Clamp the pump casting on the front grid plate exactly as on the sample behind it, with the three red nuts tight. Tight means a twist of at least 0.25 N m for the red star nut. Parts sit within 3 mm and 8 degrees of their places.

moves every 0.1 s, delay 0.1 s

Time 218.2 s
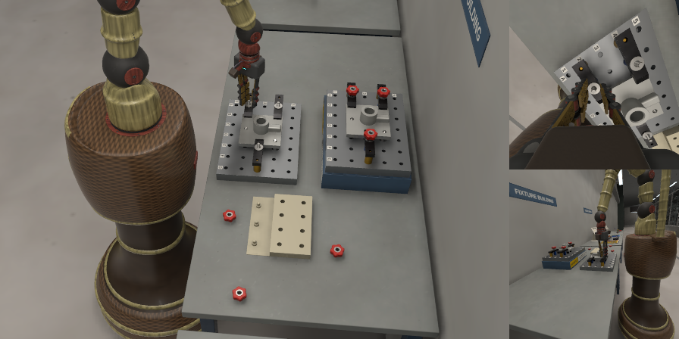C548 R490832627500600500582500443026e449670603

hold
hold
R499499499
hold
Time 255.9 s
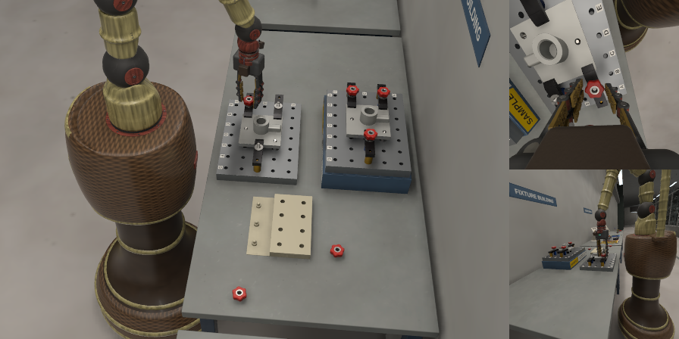C548 R490830627500600500405500530047e447668602

R499499499501441500500
R499499499501441500500
R499498499500441500500
R499498499500441500500
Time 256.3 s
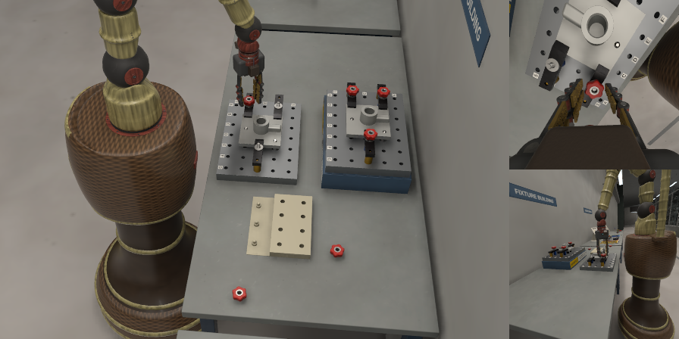C548 R490830626500600500416500446047e447668602

R499498499500441500500
R499499499500442500500
R499498499500442500500
R499498499500441500500
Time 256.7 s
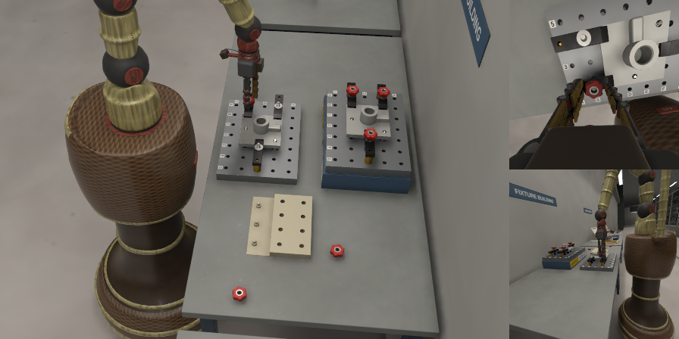C548 R490830626500600500487500401047e446668602

R499498499501441500500
R499499499501441501500
R499499499500441500500
R499499499500441500500
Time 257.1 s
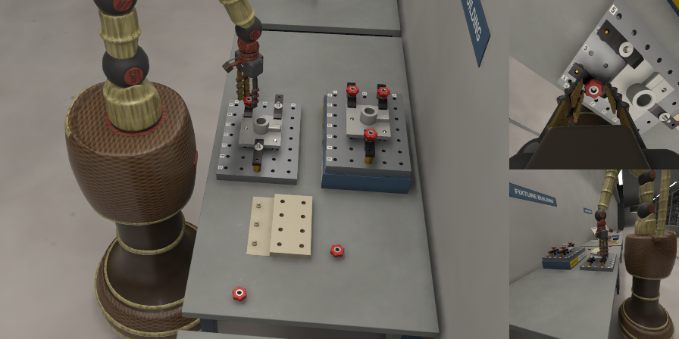C548 R490830626500600500569500427047e447668601

R499498500500441500500
R499498500501442500500
R499498499501442500500
R499499498500441500500
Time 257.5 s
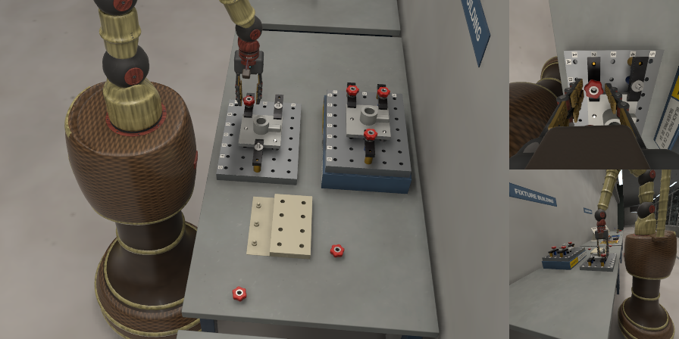C548 R490830627500600500600500506047e447668602

R499498499500441499500
R499498500501441500500
R499498499501441500500
R499499499501442500500
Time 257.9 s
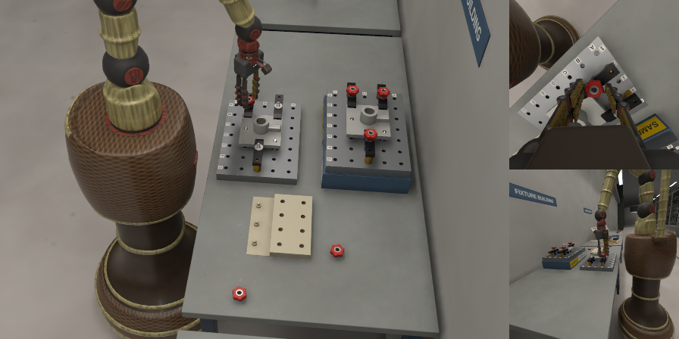C548 R490830627500600500559500581047e446668602

R499499499500443500500
R499498499500451500500
R499498499501462500479
R499498499501479500500
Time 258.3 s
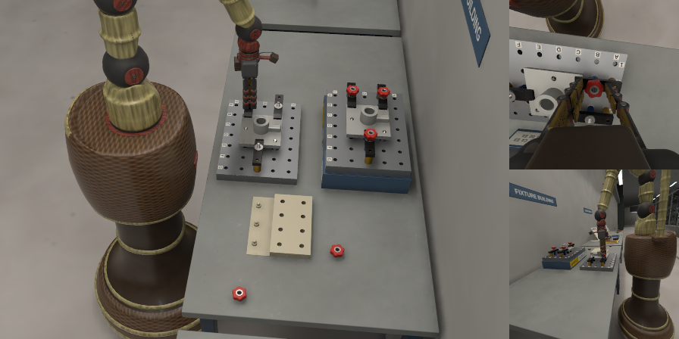C548 R490830626500600500486500599047e447668602

hold
R499498500500499499500
hold
R499499499500500500500
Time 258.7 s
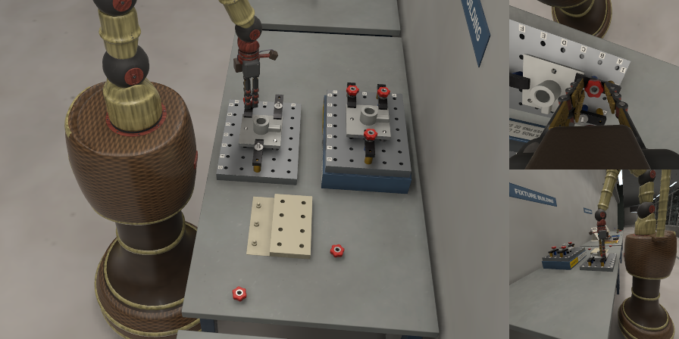C548 R490830627500600500473500596040e446668601

hold
hold
R499499498500503500500
R499499499500514500500
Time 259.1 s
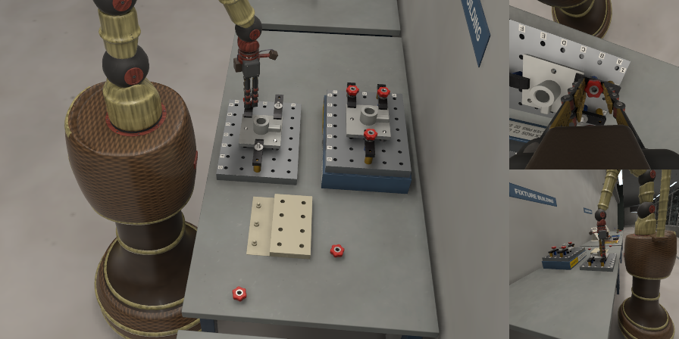C548 R490830627500600500474500597037e446668601

R499499499500528500500
R499499499500542500500
R499499499499551500500
R499499499499555500500
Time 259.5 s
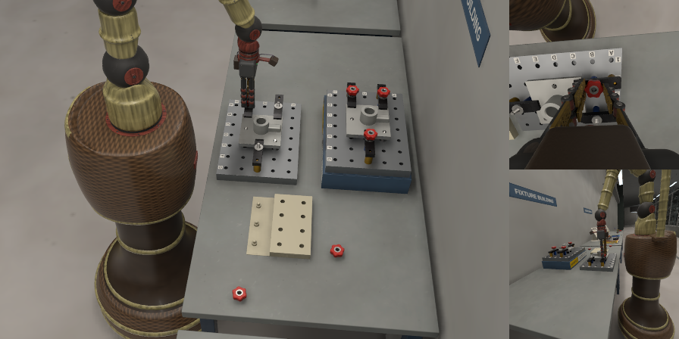C548 R490830627500600500522500598037e446668601

R499499499499556500500
R499499499499555500500
R499499499499555500500
R499499499499556500500
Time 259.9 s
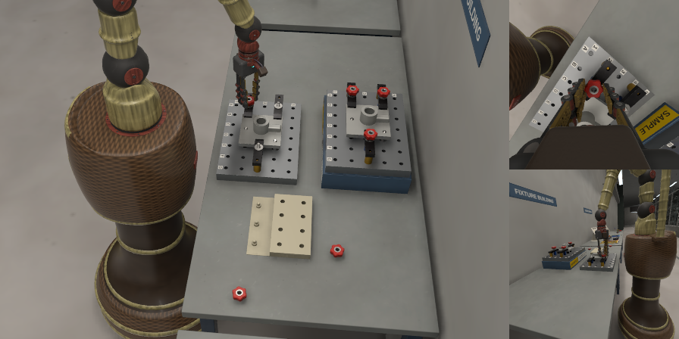C548 R490830627500600501586499550037e446668601

R499499499499556501500
R499499499500556501500
R499499499500556501500
R499499499500556501500
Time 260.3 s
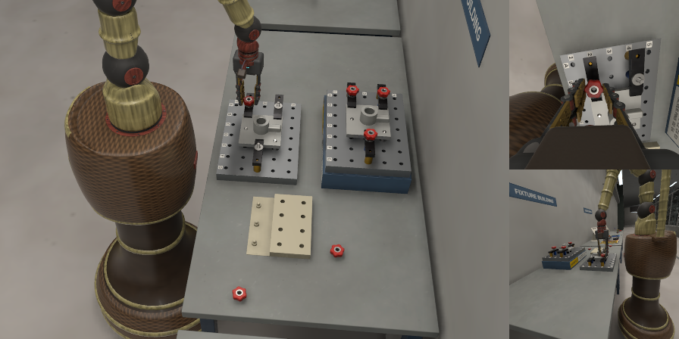C548 R490830626501600500595499470037e446668601

R499499499500557501500
R499499499500557501500
R500499499500557500500
R500499499500557500500
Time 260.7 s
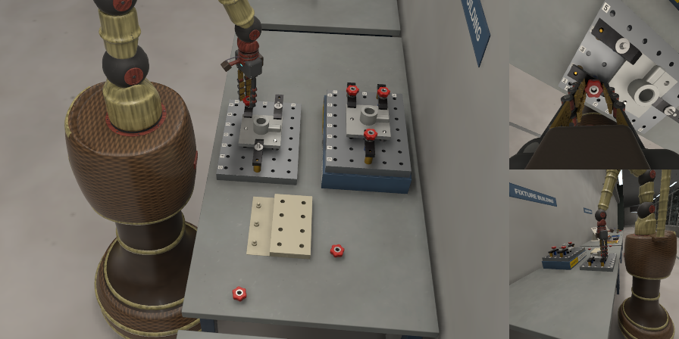C548 R490830626500600500543500410037e447668602

R500499499499556500500
R501499499500548500500
R501499499500538499500
R499499499500522499500
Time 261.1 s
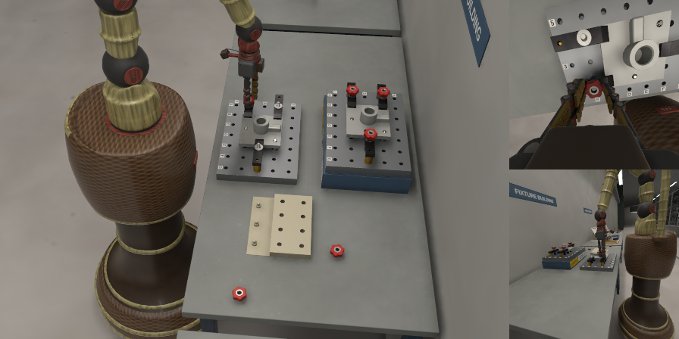C548 R490830626499600500471500404037e447668602

R499499499500509499500
hold
R500499499
R500499499500502500500
R500499499500509500500
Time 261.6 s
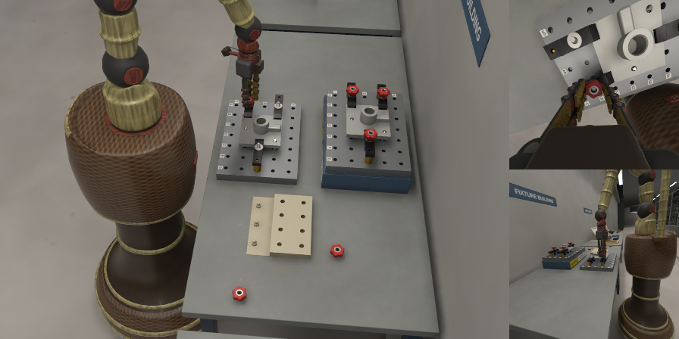C548 R490830627500600500460500409037e447668602

R500499499500518500500
R501499499500527499500
R500499498499531499500
R499499499500529499500
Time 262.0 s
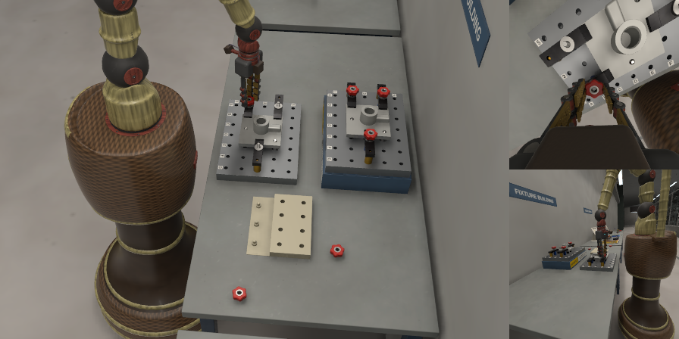C548 R490830627500600500440499420037e447668602

R499499500500523500500
R499499500500514500500
R500498499500506500500
hold
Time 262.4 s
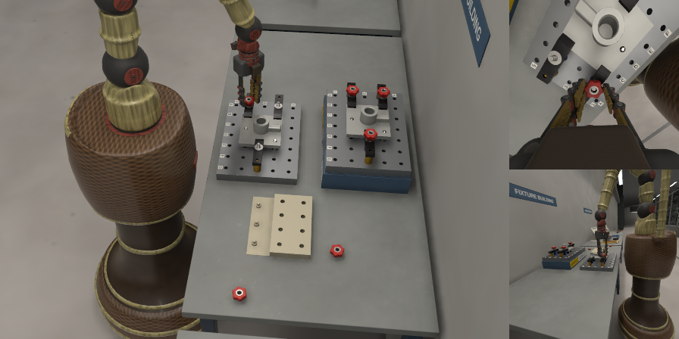C548 R490830627500600500418499442037e447668602

hold
R500498499500501499511
hold
hold
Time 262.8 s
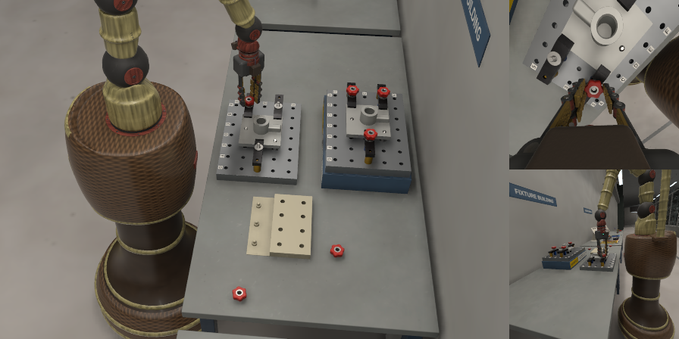C548 R490830627500600500418500443037e447668602

hold
R499499499
R498499499
hold
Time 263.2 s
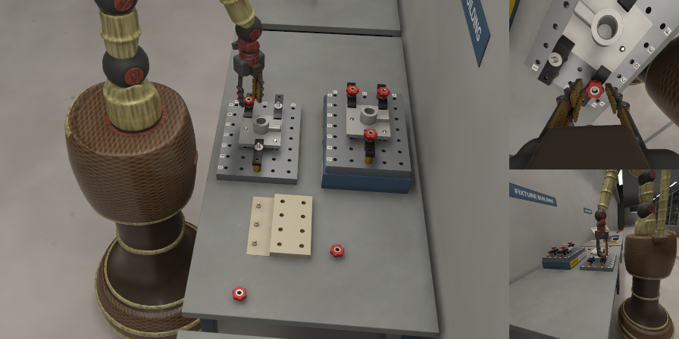C548 R490830627500600500417500444048e447668602

hold
hold
R499491499
R499484498500500500503
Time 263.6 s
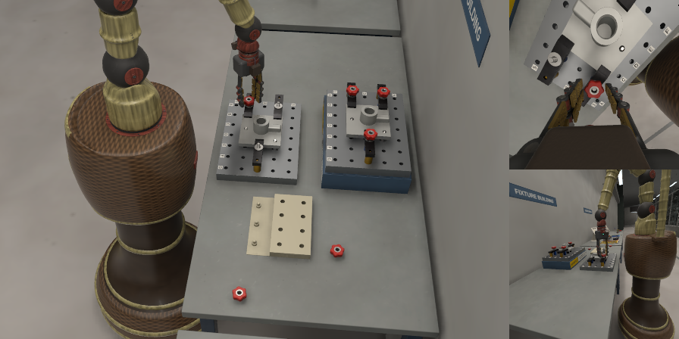C548 R490830626500600500417500444048e447668602

R499481493
R498483484
R498487468
R498492452
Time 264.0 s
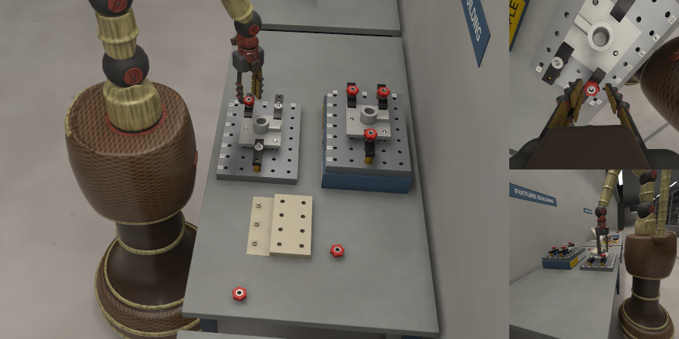C548 R490823622501600500417501444048e442664598

R498496442
R498498437500499500500
R497499436
R497500436
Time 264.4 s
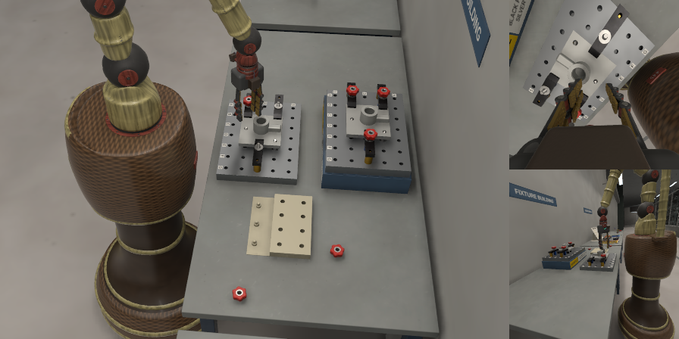C548 R489822597500600502418501443051e439661586

R497501436498499500500
R498502435
R497502435
R497503435
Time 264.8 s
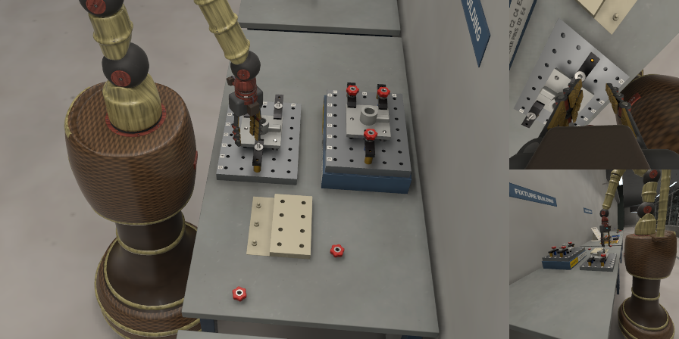C548 R488823570500600502418501443051e438661575

R497503435498499500500
R498503435
R498504435
R498504436
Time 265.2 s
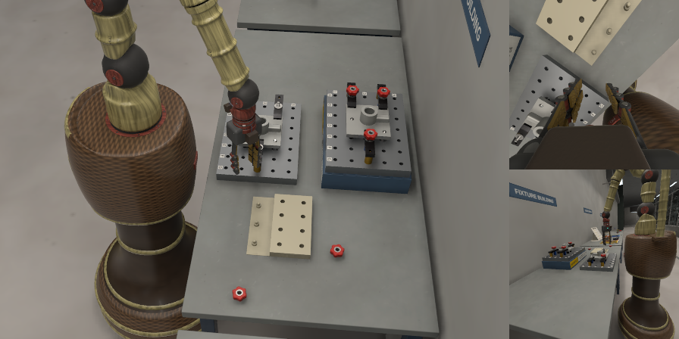C548 R487824542500600502419501442051e440663563

R497505436498499500500
R498505435
R498506435
R498506436
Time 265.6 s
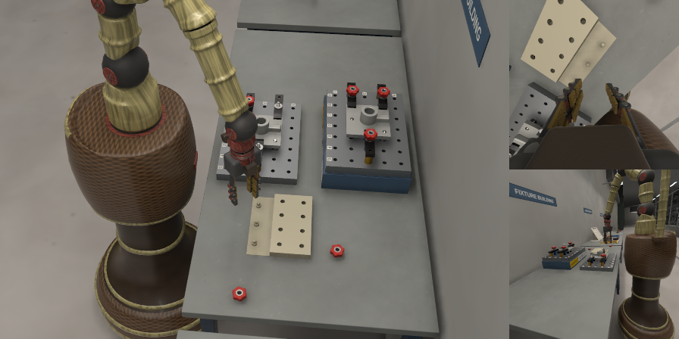C548 R486827515501600502419501441051e443667549

R498507437498499500500
R498508437
R498509437
R498510437
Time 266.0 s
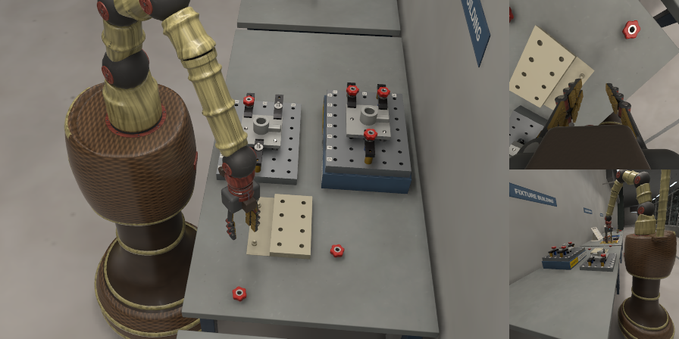C548 R485831487500600502419501441051e445674533

R498512438498499500500
R498514441
R499515451
R499516462
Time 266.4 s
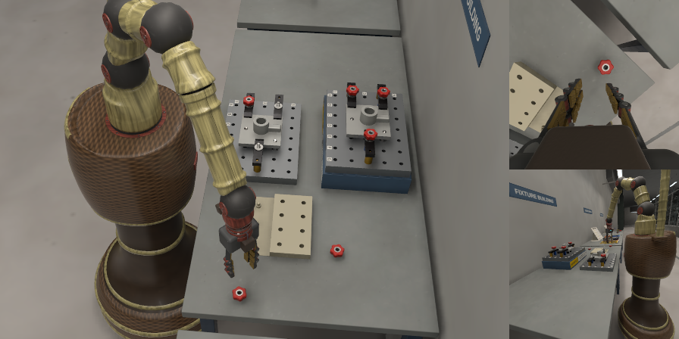C548 R484837462500600501420501440051e447684517

R499513477
R499509490
R500504497
R499502500
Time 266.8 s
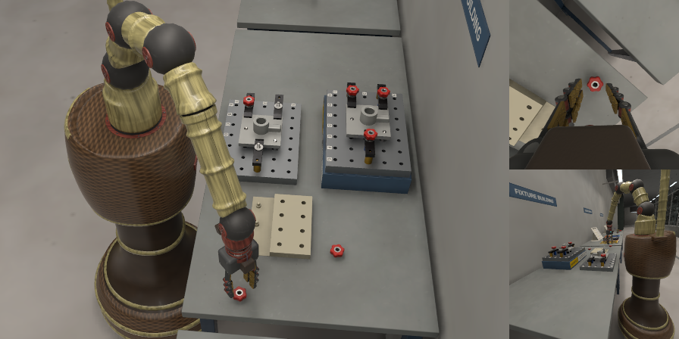C548 R484842453500600501420500440051e448691509

hold
hold
hold
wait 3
R500498503
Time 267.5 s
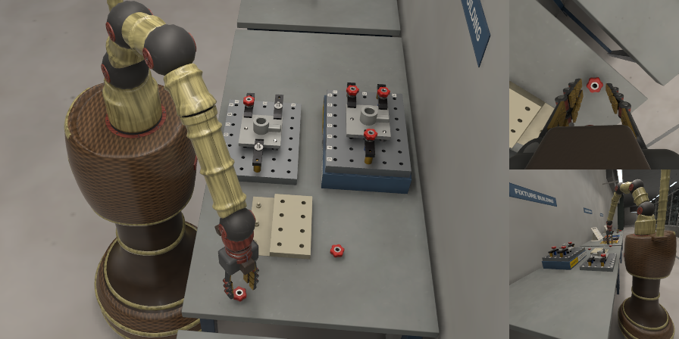C548 R484843453500600500420500440051e448692509

hold
hold
hold
R498501501500496500500
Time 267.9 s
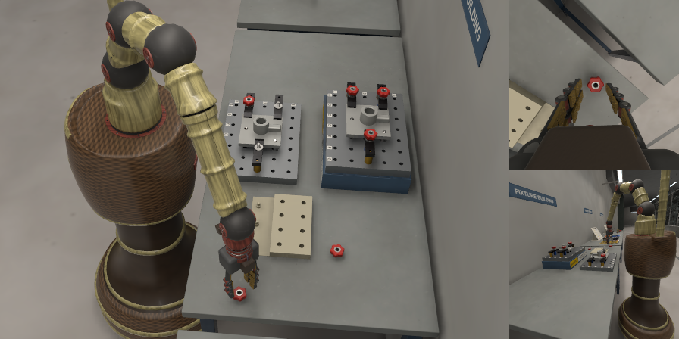C548 R485843453500600500420500440051e448692509

R496505502500494500500
R497511502500495500500
R498514501500497500500
R499513501
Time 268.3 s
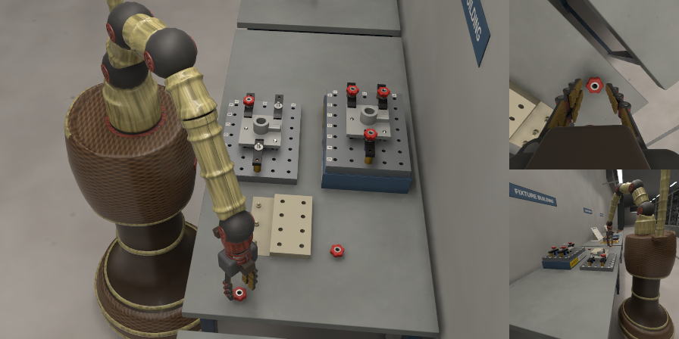C548 R484847453500600500424500435051e448693508

R499509501
R499503501
hold
hold
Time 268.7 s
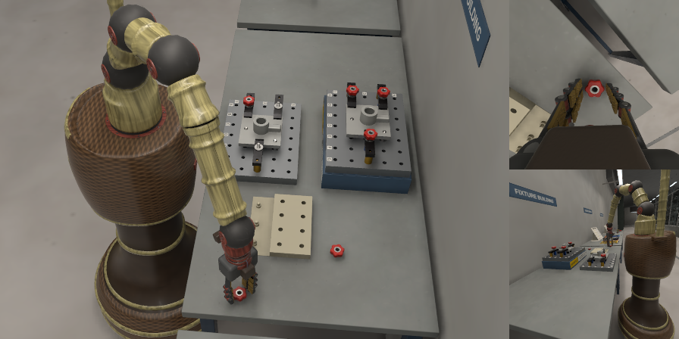C548 R484851453500600500425500434051e450697506

R499498501500500500476
hold
hold
hold
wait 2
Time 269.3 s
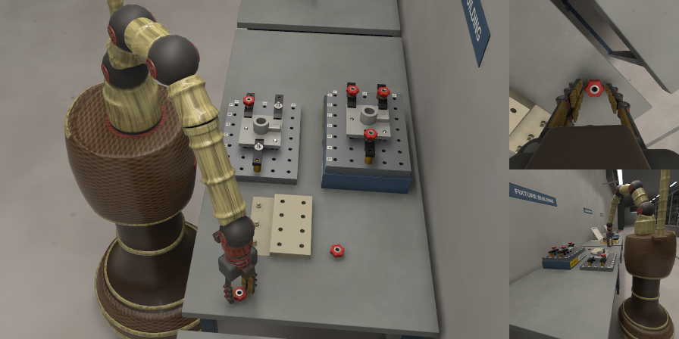C548 R484851453500600500425500434046e450697506

hold
hold
hold
hold
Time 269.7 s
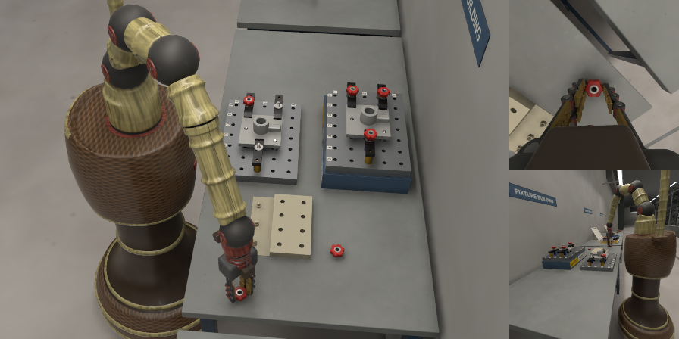C548 R484851453500600500425500434037e450697506

hold
hold
R499491501
R500485503500498500500
R501481512500490499500
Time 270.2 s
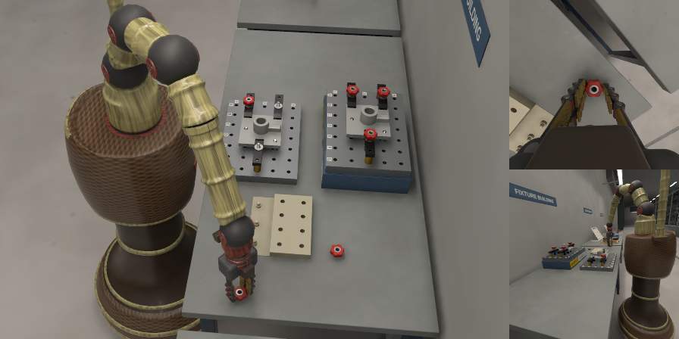C548 R484850453500600500425500434037e449696507

R501482523500481500500
R503482536500471500500
R504482545500462500500
R504483551500457500500
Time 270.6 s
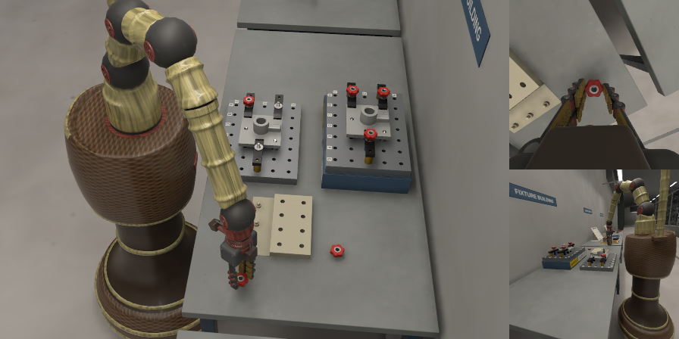C548 R485842462500600500445500417037e448688514

R505483551501456500500
R504485552501456500500
R505486552501456500500
R505486552501456500500
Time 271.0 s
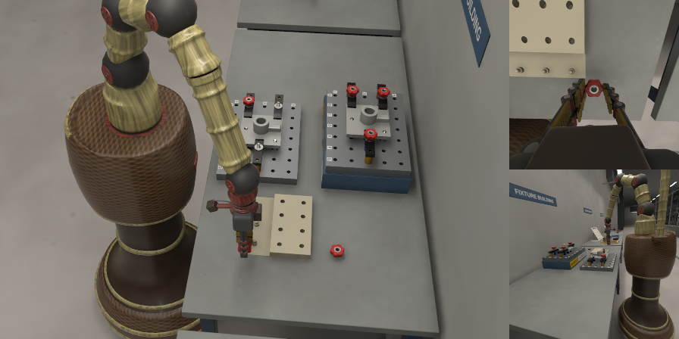C548 R487836484500600499507499400037e448679528

R504486552501456500500
R504487552501455500500
R505488552501455500500
R505488552502456500500
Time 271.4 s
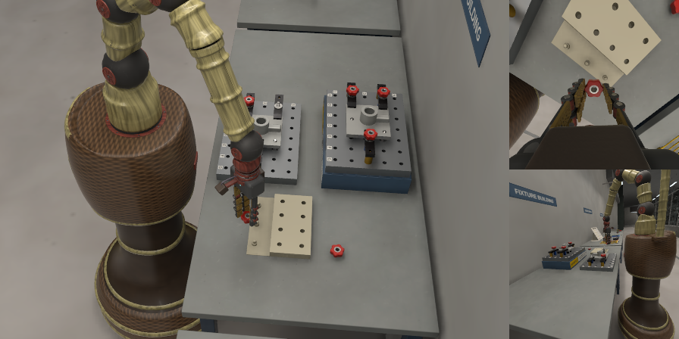C548 R490831506500600499567499426037e447672542

R505488552502456500500
R505489552501455500500
R504490552501455500500
R504490552502456500500
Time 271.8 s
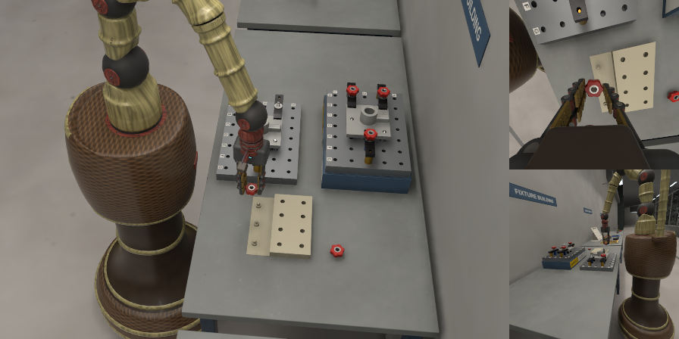C548 R493826528500600499599500483037e445667555

R505490552502456500500
R505491551502455500500
R505493551502456500500
R505495549502458500500
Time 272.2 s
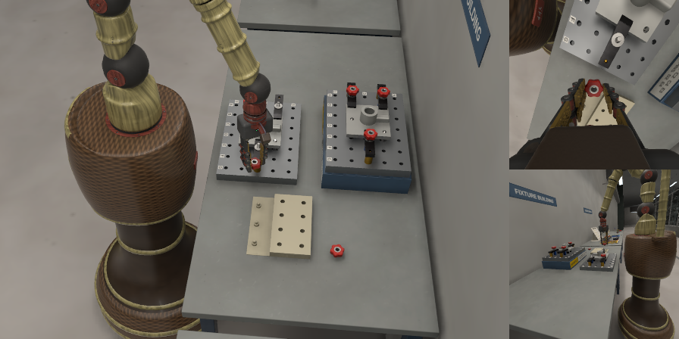C548 R495823551500600499588501548037e443664566

R505496545502460500500
R504498538502467500500
R503501529502475500500
R502503518502484500500
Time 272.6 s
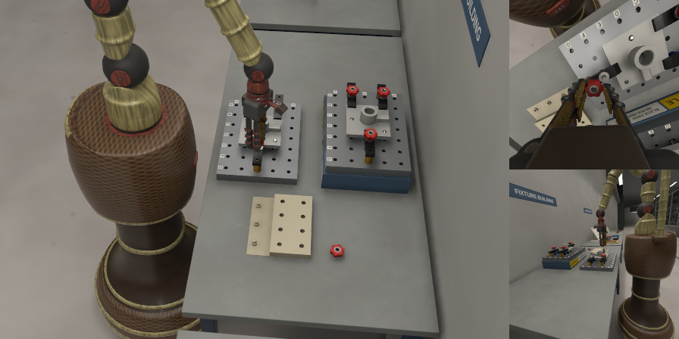C548 R497822570500600499547501588037e443663575

R501503509501491499500
R500502503
R499501501501499500500
hold
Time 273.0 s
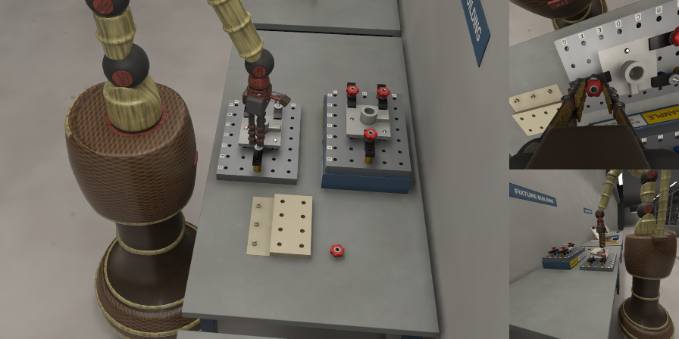C548 R498824576500600500532500595037e445664577

R500499499500500500500
hold
hold
hold
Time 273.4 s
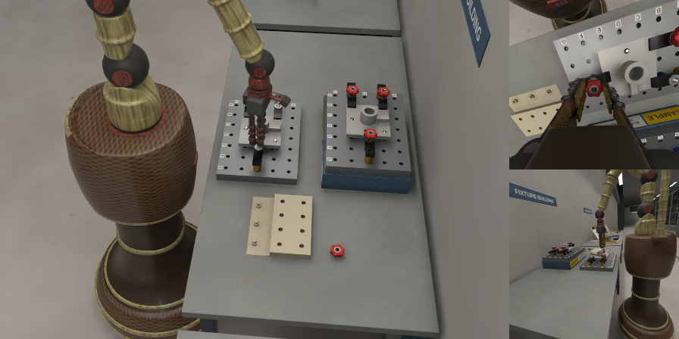C548 R498824576500600500532500595037e445664577

hold
R498498498
hold
R499499498
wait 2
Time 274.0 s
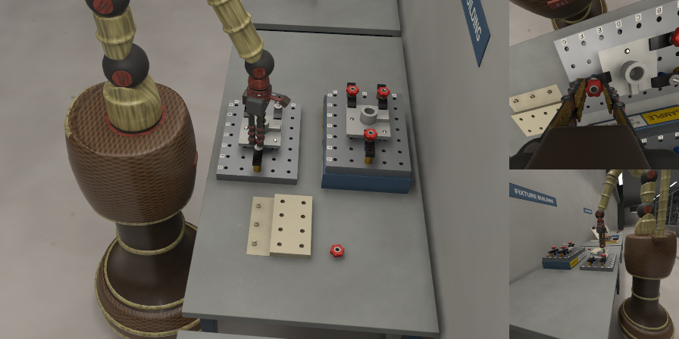C548 R498824575500600500532500595037e445664576

hold
hold
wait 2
R499502499
R499505499
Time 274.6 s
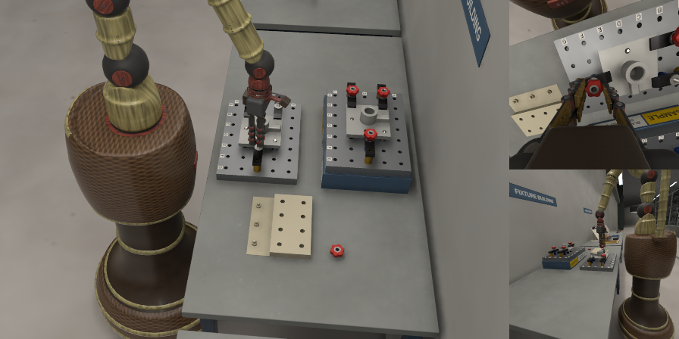C548 R498824575500600500532500595037e445664576

R499507499
R499505499
R498502499
hold
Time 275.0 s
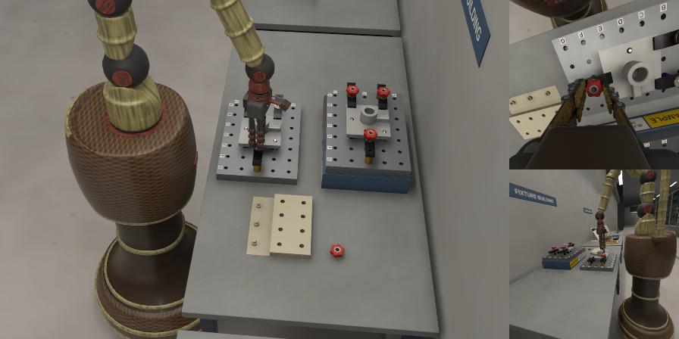C548 R498827575500600500532500595037e448666576

hold
R499502499
R499504499500502500500
R498503499500514500500
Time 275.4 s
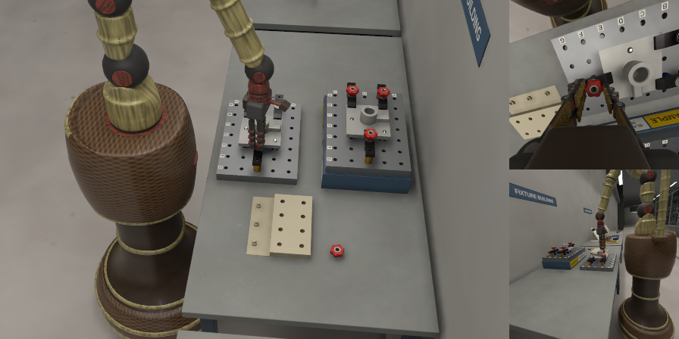C548 R498828575501600500532500595037e448666576

R498501499500529500500
R498501499500544501500
R498501499500554501500
R498501499500558500500
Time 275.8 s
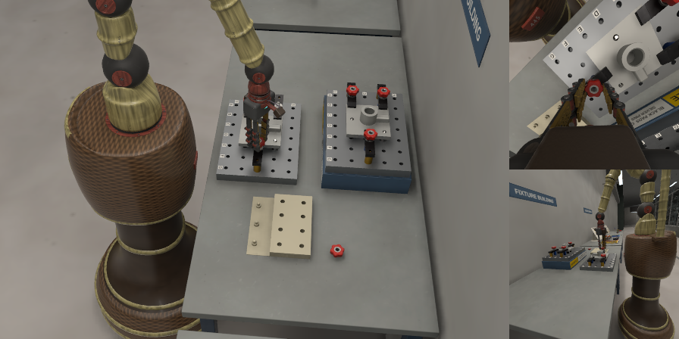C548 R498828575500600500573500569037e449666576

R498501499500559500500
R498501499500559501500
R498501499500559500500
R498501499500559500500
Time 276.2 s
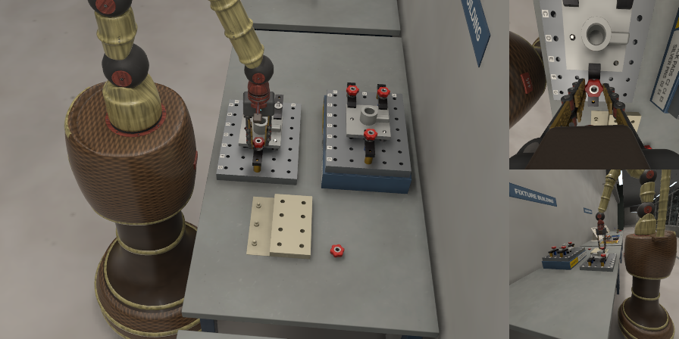C548 R498828575501600500599499489037e449666576

R498501500500559501500
R499501500500559501500
R499501500500559500500
R499501500500559500500
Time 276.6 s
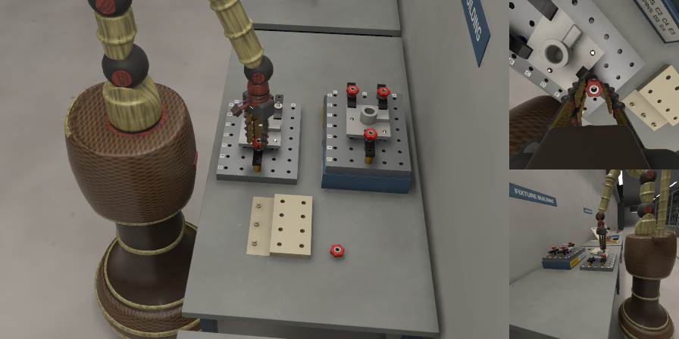C548 R498828575500600500556500417037e449666576

R499501500500559500500
R499501499500559500500
R499501499500559500500
R499501499500559500500
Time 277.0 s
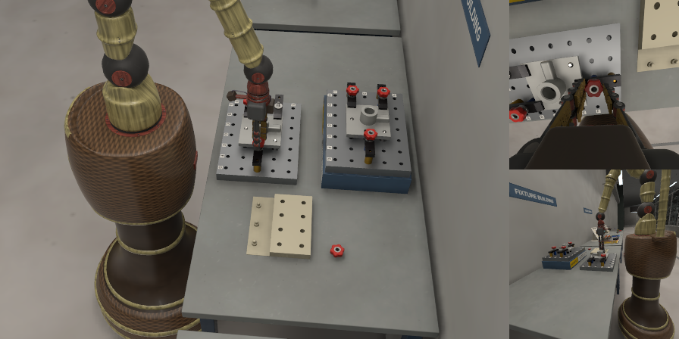C548 R497828575500600500473500404037e449666576

R499501499500559500500
R499501499500559501500
R499501499500559501500
R499501499500559500500
